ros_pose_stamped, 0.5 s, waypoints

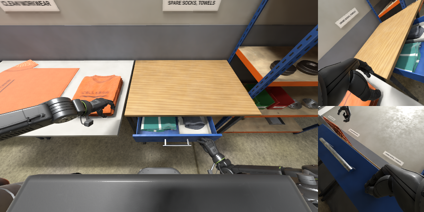R 321 -252 737, 64 30 -71, 64 30 71, 0, tips 13 34 105, 20 40 105, 5 39 104, -8 34 54, -18 33 49. L 410 256 943, 10 -5 -99, -88 47 -11, 40, tips 12 -13 104, 20 -65 105, 5 -65 105, -8 -34 55, -18 -33 50. Base. Head 0 55. Camera 123 0 1405, 57 0 -82, 0 -100 0
right_pose: {position: {x: 0.3208, y: -0.2522, z: 0.7373}, orientation: {x: 0.493, y: 0.781, z: 0.324, w: 0.205}}
right_gripper: {position: 0.0000}
right_thumb: {thumb_x: 0.0128, thumb_y: 0.0337, thumb_z: 0.1047}
right_index: {index_x: 0.0197, index_y: 0.0404, index_z: 0.1050}
right_middle: {middle_x: 0.0048, middle_y: 0.0391, middle_z: 0.1041}
right_ring: {ring_x: -0.0079, ring_y: 0.0339, ring_z: 0.0542}
right_little: {little_x: -0.0178, little_y: 0.0326, little_z: 0.0491}
left_pose: {position: {x: 0.4097, y: 0.2561, z: 0.9429}, orientation: {x: -0.514, y: 0.856, z: -0.048, w: 0.027}}
left_gripper: {position: 0.0398}
left_thumb: {thumb_x: 0.0123, thumb_y: -0.0130, thumb_z: 0.1044}
left_index: {index_x: 0.0198, index_y: -0.0652, index_z: 0.1050}
left_middle: {middle_x: 0.0050, middle_y: -0.0654, middle_z: 0.1049}
left_ring: {ring_x: -0.0081, ring_y: -0.0337, ring_z: 0.0554}
left_little: {little_x: -0.0178, little_y: -0.0330, little_z: 0.0498}
base: {forward: 0.0000, left: 0.0000, turn_left: 0.000}
head: {pan: 0.000, tilt: 0.960}

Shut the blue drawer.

right_pose: {position: {x: 0.4166, y: -0.2520, z: 0.7374}, orientation: {x: 0.494, y: 0.781, z: 0.323, w: 0.205}}
right_thumb: {thumb_x: 0.0136, thumb_y: 0.0391, thumb_z: 0.1029}
right_index: {index_x: 0.0197, index_y: 0.0414, index_z: 0.1049}
right_middle: {middle_x: 0.0049, middle_y: 0.0403, middle_z: 0.1051}
right_ring: {ring_x: -0.0089, ring_y: 0.0339, ring_z: 0.0532}
right_little: {little_x: -0.0178, little_y: 0.0336, little_z: 0.0481}
left_pose: {position: {x: 0.4104, y: 0.2559, z: 0.9427}, orientation: {x: -0.514, y: 0.856, z: -0.048, w: 0.027}}
left_gripper: {position: 0.0401}
left_thumb: {thumb_x: 0.0124, thumb_y: -0.0127, thumb_z: 0.1044}
left_index: {index_x: 0.0198, index_y: -0.0651, index_z: 0.1050}
left_ring: {ring_x: -0.0082, ring_y: -0.0336, ring_z: 0.0554}
left_little: {little_x: -0.0180, little_y: -0.0334, little_z: 0.0497}
base: {forward: 0.0001, left: 0.0010, turn_left: 0.000}
head: {pan: -0.003, tilt: 0.959}
